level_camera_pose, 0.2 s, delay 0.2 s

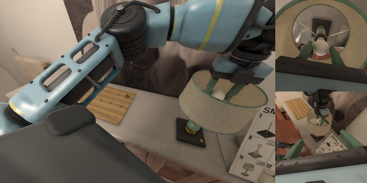R 415 39 21, -40 56 73, 71 -31 63, 110. L 282 223 242, 0 100 1, 93 0 -36, 53. Base. Head 35 41. Camera 506, 0 65 76, 100 0 0
R604510255460556573571469563110 L570556311500600501593500464053 B500500500 E500500

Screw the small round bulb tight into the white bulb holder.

L570556311501600501589500454041
